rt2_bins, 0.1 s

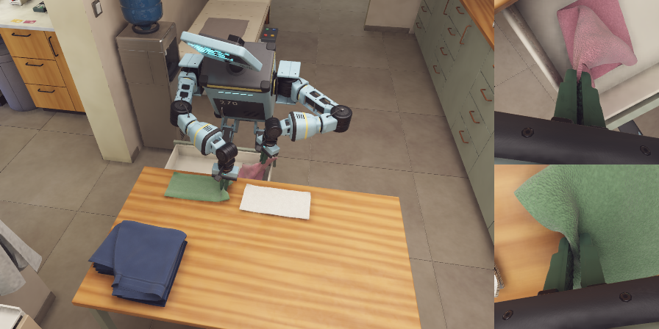R 593 25 819, 4 -10 -99, 4 -99 10, 9. L 408 175 837, 1 -20 -98, -64 -75 14, 3. Base. Camera 1671 326 2033, -71 -13 -69, -17 98 0

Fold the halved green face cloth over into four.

0 128 128 128 128 128 128 243 128 128 128 128 128 128 255 128 128 128
